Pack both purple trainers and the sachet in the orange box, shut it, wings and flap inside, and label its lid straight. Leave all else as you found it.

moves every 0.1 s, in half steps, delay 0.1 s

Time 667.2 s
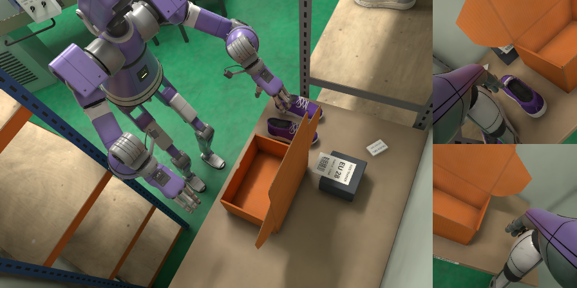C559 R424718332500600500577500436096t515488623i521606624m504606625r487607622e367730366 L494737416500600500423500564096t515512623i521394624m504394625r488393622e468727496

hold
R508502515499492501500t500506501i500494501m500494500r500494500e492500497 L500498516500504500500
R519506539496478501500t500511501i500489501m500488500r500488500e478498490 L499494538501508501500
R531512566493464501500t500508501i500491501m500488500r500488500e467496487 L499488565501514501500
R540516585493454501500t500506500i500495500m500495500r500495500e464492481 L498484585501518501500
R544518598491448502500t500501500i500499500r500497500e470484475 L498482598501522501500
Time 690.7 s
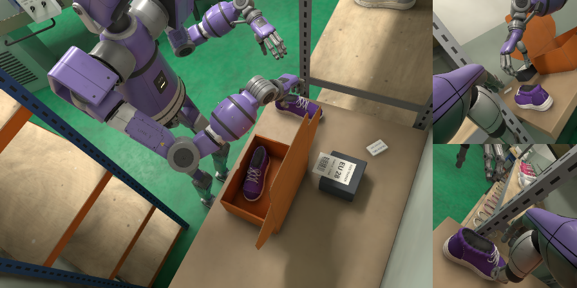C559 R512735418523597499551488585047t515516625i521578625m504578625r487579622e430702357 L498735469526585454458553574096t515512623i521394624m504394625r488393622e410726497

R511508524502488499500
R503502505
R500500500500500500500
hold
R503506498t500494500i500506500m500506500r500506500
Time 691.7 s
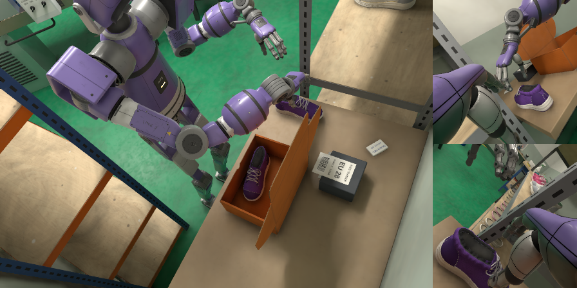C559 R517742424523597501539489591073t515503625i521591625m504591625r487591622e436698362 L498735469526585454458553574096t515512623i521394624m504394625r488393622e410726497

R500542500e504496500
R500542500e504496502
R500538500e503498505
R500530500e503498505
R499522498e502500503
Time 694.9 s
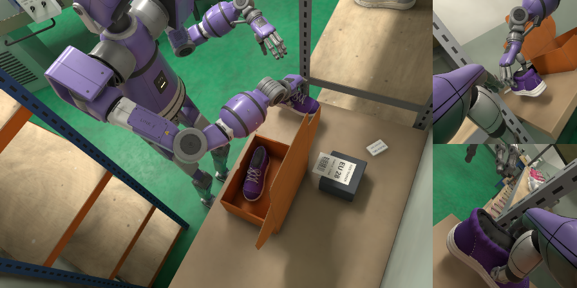C559 R514740421524597500546489588044t516516624i521576625m503575625r487572622e437691354 L498735469526585454458553574096t515512623i521394624m504394625r488393622e410726497

R462408466503534498500
R460430454503544501500
R460462442501552502500
R461486437500556500500
R464498433500558500500
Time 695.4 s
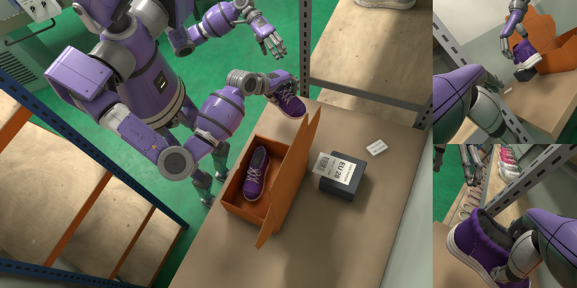C559 R504722409524597493575486565044t516516624i521576625m503575625r487572622e429688340 L498735469526585454458553574096t515512623i521394624m504394625r488393622e410726497

R465500435501556502500
R464502433501558502500
R465502428498558501500
R467504422498558501500
R471506413498558501500e472508484
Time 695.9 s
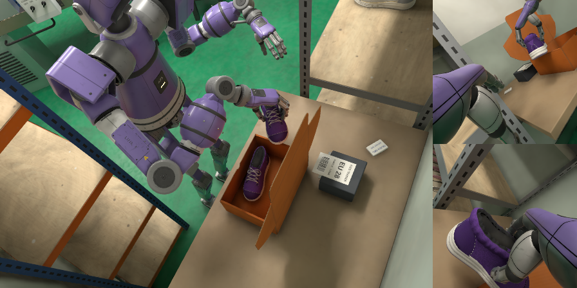C559 R494721391518597482597485518044t516516624i521576625m503575625r487572622e419694335 L498735469526585454458553574096t515512623i521394624m504394625r488393622e410726497

R476508403499554503500e471502478
R483510394499548503500e466498473
R488512391499542503500t498513498m501494499r500498499e462496471
R493512388498538501500
R495510387498534501500
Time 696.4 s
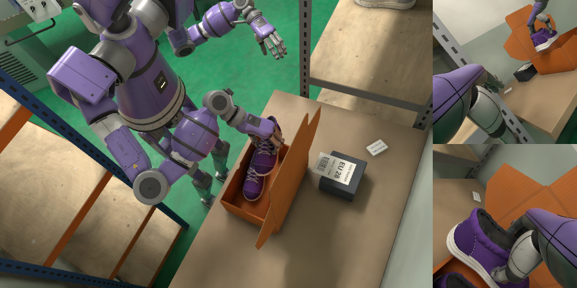C559 R488723364508597477596486474044t515516624i521576625m504574626r487572622e410695329 L498735469526585454458553574096t515512623i521394624m504394625r488393622e410726497

R496510401498528501500
R498508420498524501500
R499504447500516500500
R500502477t500513498i499494499r501499500
hold
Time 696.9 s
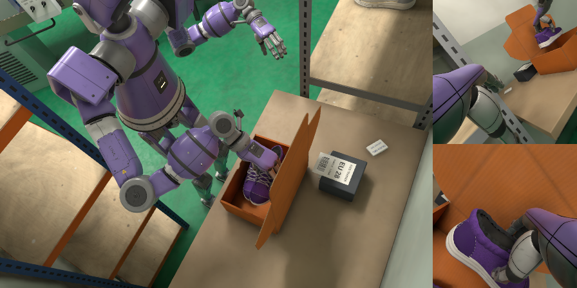C559 R488725343502597476588486455044t514516624i521576625m504575626r487572621e402693324 L498735469526585454458553574096t515512623i521394624m504394625r488393622e410726497

R500500500
hold
R500506500
R503522498
R503540498501500502500e497508502
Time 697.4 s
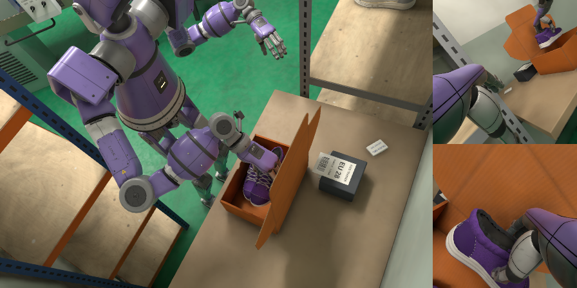C559 R488727342503597475588486455044t515515624i521575625m504575626r488572621e402694324 L498735469526585454458553574096t515512623i521394624m504394625r488393622e410726497

R503554498e496510505
R501562497502500503500
R500562500
R500560500501500502500
R500558500
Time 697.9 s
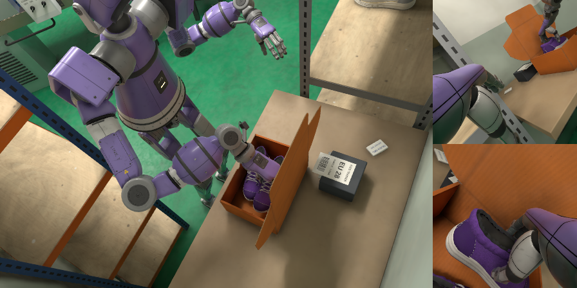C559 R488742342500597477588489454044t515515624i521575625m504575626r488572621e401697325 L498735469526585454458553574096t515512623i521394624m504394625r488393622e410726497

R500550500
R500542500
R500532500t501513498m500494498r500499500
R498524501
R500514500
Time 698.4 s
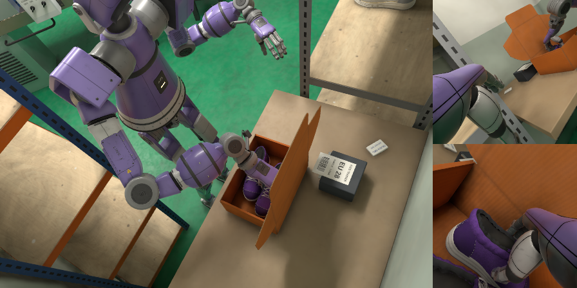C559 R488754342500597477588489454044t515515624i521575625m504575626r488572621e399702329 L498735469526585454458553574096t515512623i521394624m504394625r488393622e410726497

hold
hold
hold
R500500500t500507499i500497499m500497499
Rt499500500i500499500m500499500r500500501
Rt500499500i500501500m500501500r500501500
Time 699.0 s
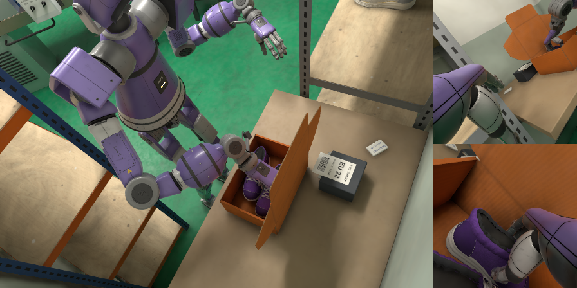C559 R488755342500597477588489454044t515515624i521576625m504574626r488572621e399703329 L498735469526585454458553574096t515512623i521394624m504394625r488393622e410726497

Rt500499500i500502500m500502500r500502500
Rt500498500i500503500m500503500r500503499
Rt500498500i500503500m500503500r500504500
Rt500493500i500508500m500510500r500513500
Rt500490500i500511500m500513500r500516500
Rt500492500i500510500
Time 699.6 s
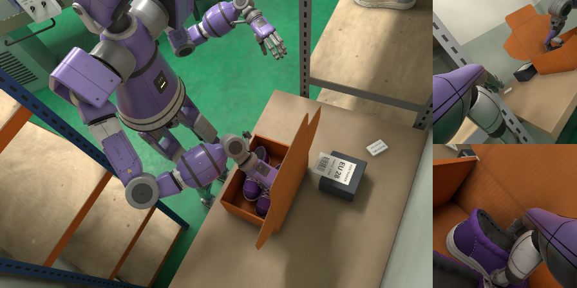C559 R488755342500597477588489454058t515509624i521582625m504582626r488581622e399703329 L498735469526585454458553574096t515512623i521394624m504394625r488393622e410726497

hold
Rt500497500
hold
R500496500m500501499
R498490501t500498499
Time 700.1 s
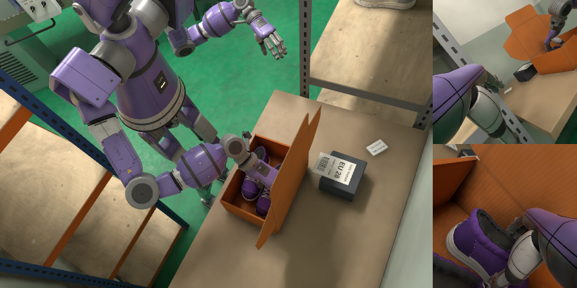C559 R488755342500597477588489454071t515504625i521590625m504590626r488591621e399703329 L498735469526585454458553574096t515512623i521394624m504394625r488393622e410726497

R498476501
R497460502t500499500e504482486
R495444503500498500500t500501500
R490434506500496496500
R486432512500494488500t500501500
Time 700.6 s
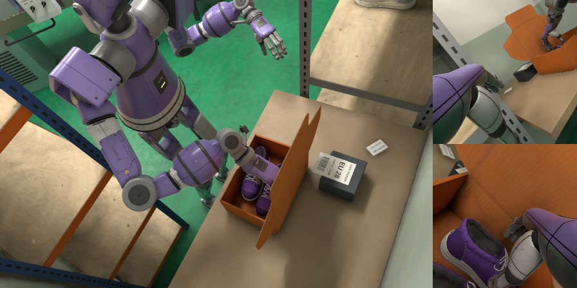C559 R487745342501597477589488455073t515503624i521590625m504591625r488591621e399700327 L498735469526585454458553574096t515512623i521394624m504394625r488393622e410726497

R487438526502494483500
R494448538502492480500
R504466551503490477500
R508478553502492480500e503510510
R509488548503494485500e508510509
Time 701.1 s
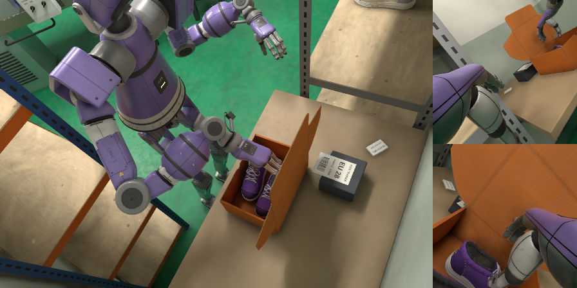C559 R487732352519596479588474461072t515503624i521590625m504591625r488591621e395698324 L498735469526585454458553574096t515512623i521394624m504394625r488393622e410726497

R506490531501496490500
R502498515501498495500
hold
hold
hold
R501502502499498498500t500495500i500505500m500505500r500505500
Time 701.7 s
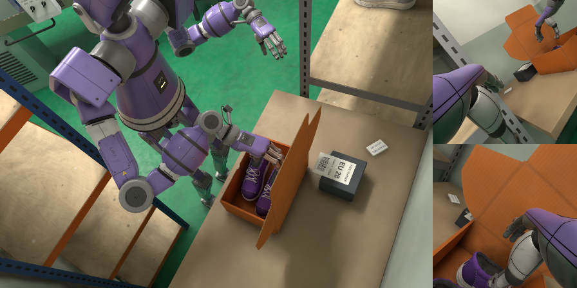C559 R488730358526594480587468463072t515503624i521590625m504591625r488591621e397700326 L498735469526585454458553574096t515512623i521394624m504394625r488393622e410726497

R503504505t500490500i500511500m500510500r500510500
R505506509500498496500t500486499i500514499m500515501r500512500
R507506512500498493500t500489499i500510499
R505506513502496492500i500505499m500506500r500506500
R505506513502496492500r500504500
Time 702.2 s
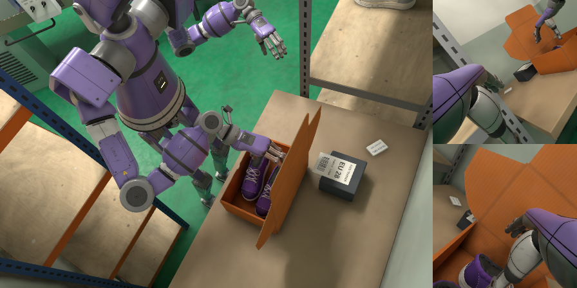C559 R489731359530593480587465465096t515489623i521605624m504605626r488603622e396701327 L498735469526585454458553574096t515512623i521394624m504394625r488393622e410726497

R507506512500498493500r500503500
R507506512500498493500
R505506513501496490500
R505508513501496490500
R505512513500496493500
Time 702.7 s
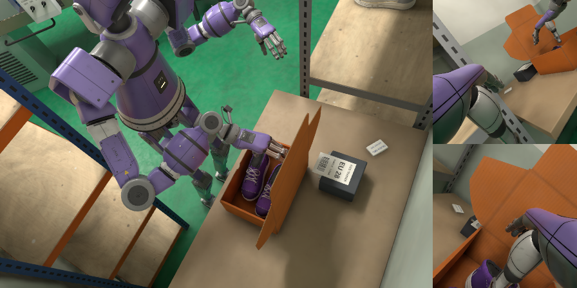C559 R491732363537591482585459467096t515488623i521606624m504606625r487607621e395704328 L498735469526585454458553574096t515512623i521394624m504394625r488393622e410726497

R507516512500496493500
R505526509
R502532503501500497500
R500536500
R498540501e494508506
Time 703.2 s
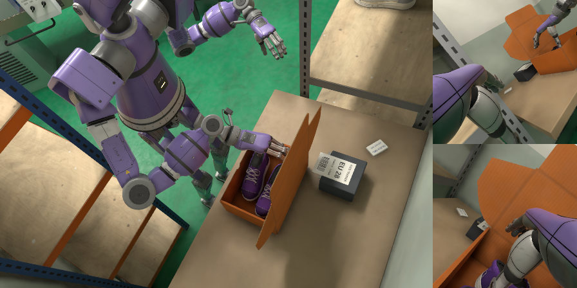C559 R492738365542589484583455468096t515488623i521606624m504606625r487607621e394707331 L498735469526585454458553574096t515512623i521394624m504394625r488393622e410726497

R498544501
R499552498
R505550497t500494498
R509546492t502493498
R515538489t502491497
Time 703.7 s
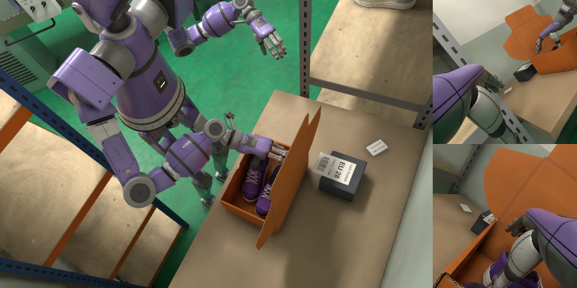C559 R493744366542590485584456468096t513494624i521606624m504606625r488607622e393708332 L498735470526585454458553574096t515512623i521394624m504394625r488393622e410726497

R516530488t503491497
R517526490t504492497
R517524490t504494498
R511522491t506497499
Rt505501501
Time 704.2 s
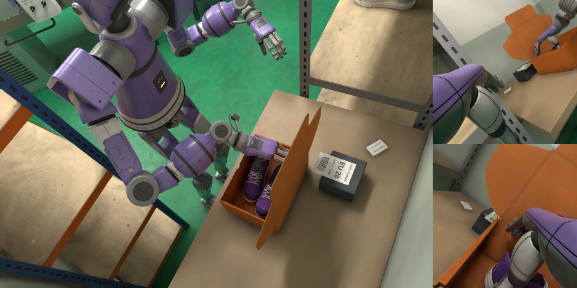C559 R496746364540591485585457468096t513483620i521606624m504606625r488607622e396708333 L498735470526585454458553574096t515512623i521394624m504394625r488393622e410726497

R498520497t505505502
R495518499t507507503
Rt506508503
Rt507507502
Rt509507502
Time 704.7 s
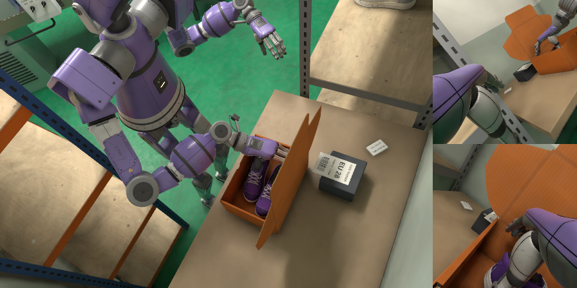C559 R496746364540591485585457468096t515485622i521606624m504606625r488607622e396708333 L498735469526585454458553574096t515512623i521394624m504394625r488393622e410726497

Rt506506502
R502520499t505503501
Rt503498499
Rt502495498
hold
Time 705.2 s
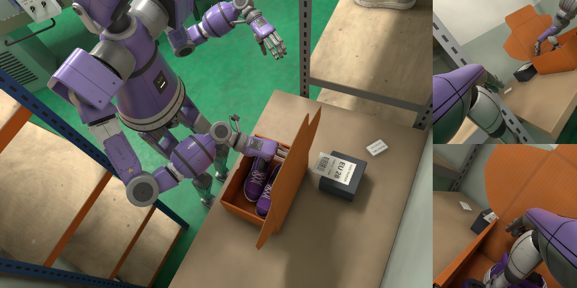C559 R496746364541590485584457468093t517497624i521606624m504606625r488607622e395709333 L498735469526585454458553574096t515512623i521394624m504394625r488393622e410726497

Rt504496499
Rt504497500
Rt503498500
R501520497497500495500
Rt503498500
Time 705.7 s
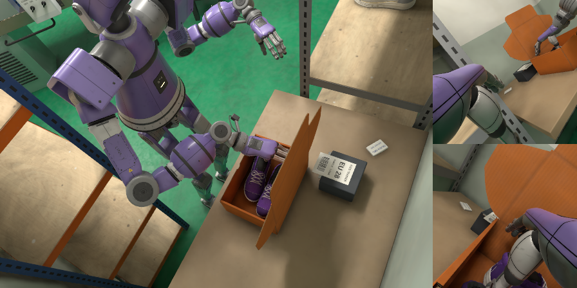C559 R496746364541590485584456468096t516495623i521606624m504606625r488607622e395709333 L498735469526585454458553574096t515512623i521394624m504394625r488393622e410726497

hold
hold
hold
hold
hold
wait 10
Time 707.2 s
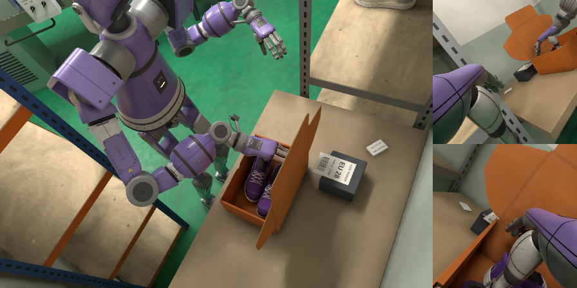C559 R496746364541590485584456468096t516495623i521606624m504606625r488607622e395709333 L498734469526585454458553574096t515512623i521394624m504394625r488393622e410726497

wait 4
R501510497
R499498498
R500478500e500492493
R498460501
R495442503
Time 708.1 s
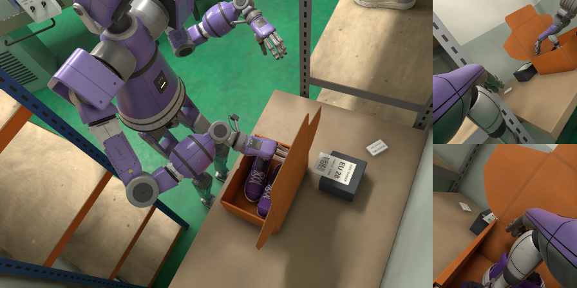C559 R496744364542590484584456468096t518492623i521606624m504606625r488607622e395708332 L498735469526585454458553574096t515512623i521394624m504394625r488393622e410726497

R489434502500500500500t498498501
R480432489503502505500t497497500
R470436469504506511500t497496500e495460464
R461446444508508518500
R454462425511510524500
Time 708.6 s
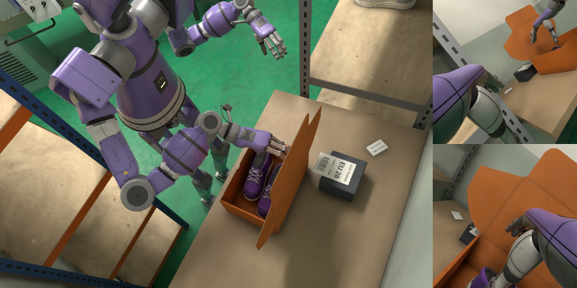C559 R492727362539591484584458466096t516490623i521606624m504606625r488607622e395702327 L498734469526585454458553574096t515512623i521394624m504394625r488393622e410726497

R451470415513512527500
R454470416512512528500
R462474430510510525500
R470480444508508518500e476458475
R483490471
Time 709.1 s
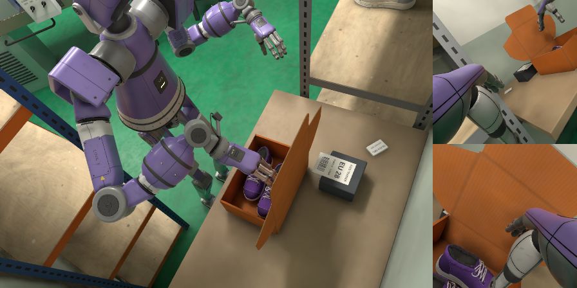C559 R479718342517598491587481455096t516488623i521606624m504606625r488607622e386688316 L498734469526585454458553574096t515512623i521394624m504394625r488393622e410726497

R494498490
hold
hold
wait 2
R500504500
hold
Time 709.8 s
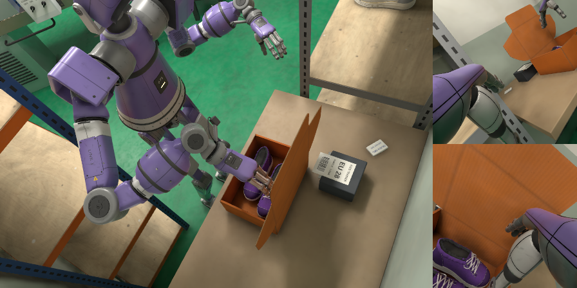C559 R476717338513599493587485453096t516488623i521606624m504606625r488607622e384685314 L498734469526585454458553574096t515512623i521394624m504394625r488393622e410726497

hold
hold
R499474498500500496500 L501500474506496503500t500495501i500505501m500506500r500506500e492492514
R498444497497500488500 L504500442512494509500t500489501i500511501m500511500r500511500e491484533
R496418493496498481500 L504500415520492514500t500489501i500512501m500512500r500512500e504490528
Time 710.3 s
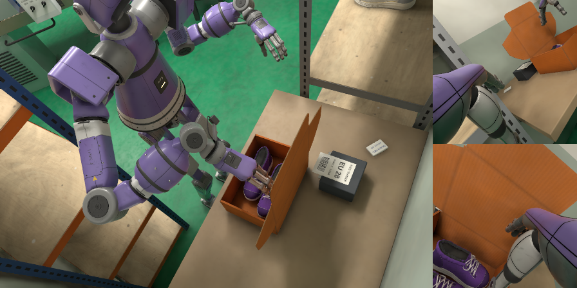C559 R477713338516599493587483453096t516488623i521606624m504606625r488607622e384685314 L499735466525587457456550575096t515510624i521397625m504397625r488396622e409726498

R496406493494498478500 L505500398522490515500t500487500i500512500m500512500r500512500
R498398492495498475500 L512496389522488515500t500488500i500511500m500512500r500512500
R499398491495498475500 L520492391520486514500t500496500i500502500m500501500r500506500
R507398489494498473500 L533490398519484512500t500483500i500509500m500505500r500506500e581524428
R515400487492498470500 L545488402516484512500t500496500i500503500m500504500e595514433
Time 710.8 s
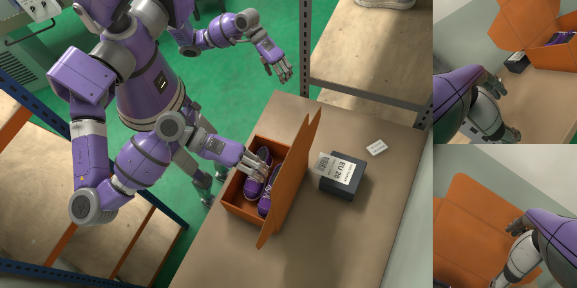C559 R477687335536592488581462456096t516488623i521606624m504606625r488607622e380677311 L501734439516596477442528577067t515494624i521412626m504411625r488413622e419728495

R528406481487498466500 L559484410514482508500t500489500i500506500m500504500e604502444
R542416476484498465500 L568484422510482506500t501479496i500513499m500510499
R552420474481500463500 L576480428506482503500t500504500i500499500m500501500
R557426471480500461500e524506505 L581478432505482501500e592476447
R552440474483500466500 L583480436504482502500i500492500e588468452
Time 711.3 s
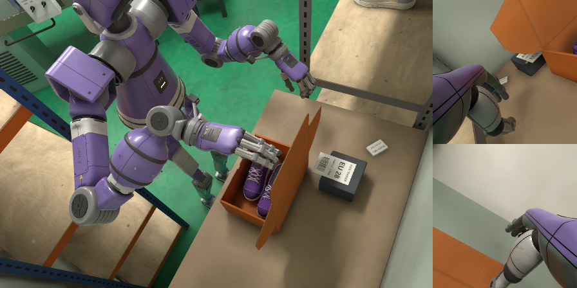C559 R488663329563574477565433464096t516488623i521606624m504606625r488607622e382674310 L519730418512599490429516568043t516479624i521422626m504419625r488416622e445728477

R540454481485500474500 L584480438504482502500e580462442
R522478490492500486500 L583480436504482502500e577456446
R507494496 L580480438504484500500e573450451
L569484448503486501500e563450466
R500500500499500498500 L555486459502488499500e548458472
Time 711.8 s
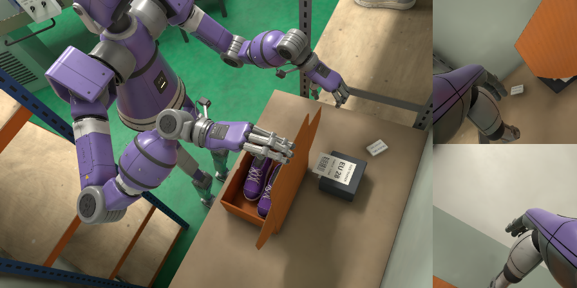C559 R495654325573562471554421471096t516488623i521606624m504606625r488607622e386675311 L540724401511599497418511557058t515490625i521417625m504417625r488416622e467717463

L530494480e524478486
L509500492
hold
hold
hold
